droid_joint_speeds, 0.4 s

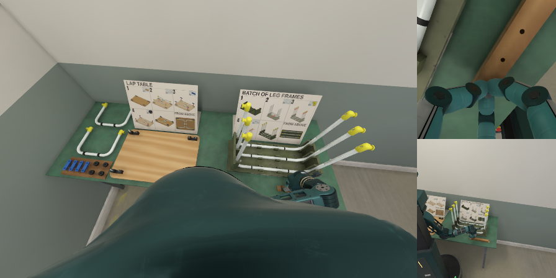R joints 90 20 88 38 -93 114, 147 -433 44, 0 -1 -100, -95 30 -1, 0, tips 0 -5 151, 7 4 152, -8 4 152. Torso joints 601. Base. Camera 95 -13 779, 48 -10 -87, -20 -98 0

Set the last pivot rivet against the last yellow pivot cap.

[0.00, 0.02, 0.11, 0.01, -0.11, 0.08, 1.00, 0.000, 0.000, 0.000, 0.000, 0.000, 0.000, 0.000, 0.000, 0.000, 0.000, 0.000, 0.000, 0.000]
